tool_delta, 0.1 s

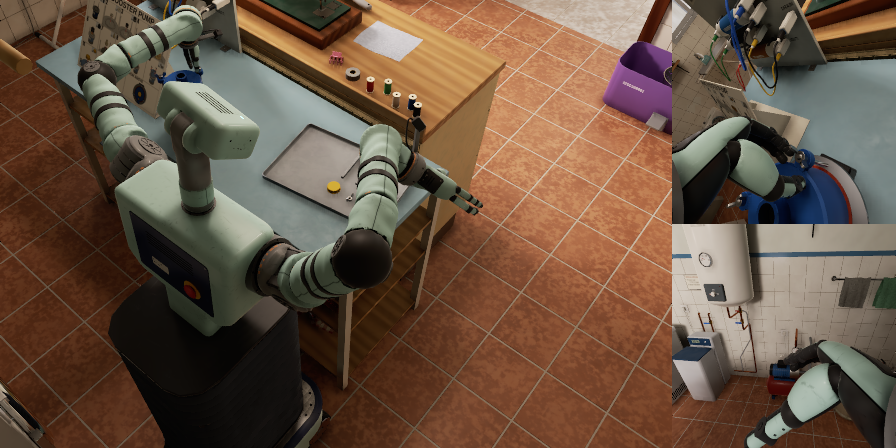R 257 958 837, 58 71 41, 59 -2 -81, 81, tips 13 -10 103, 18 89 104, 3 90 105. L -403 1196 1523, 8 98 -16, 46 -18 -87, 25, tips 12 -21 104, 19 -58 106, 6 -58 105. Base. Camera 1438, 1 79 62, 100 -1 0

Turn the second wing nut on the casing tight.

R501499501500500500500i500500500 L505495499501490556501t500500500i501500499 B500500500
